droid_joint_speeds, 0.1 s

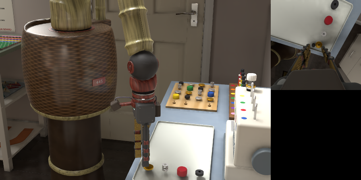R joints 13 40 41 76 0 22 -70, 596 -134 53, 1 0 -100, 83 -55 1, 45. Torso joints 363. Base. Camera 1300 -800 608, -70 63 -34, 67 74 -1

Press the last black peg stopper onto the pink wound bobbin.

[0.03, 0.02, -0.09, -0.07, 0.00, 0.14, -0.02, 0.66, 0.000, 0.000, 0.000, 0.00]
